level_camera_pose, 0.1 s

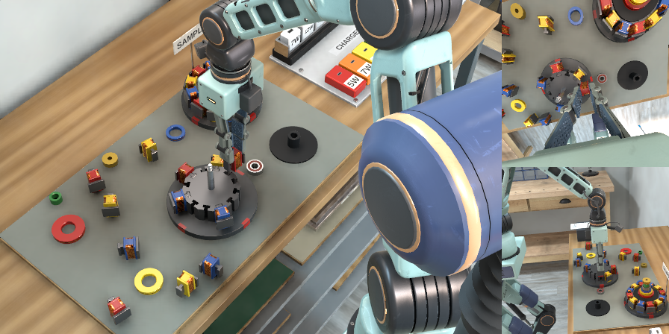R -30 990 861, 0 100 0, 64 0 77, 19. Base. Camera 1106, 0 77 64, 100 0 0
R492748465500600500564500577019 B500500500

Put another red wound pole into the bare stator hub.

R492747465500600500564500577000
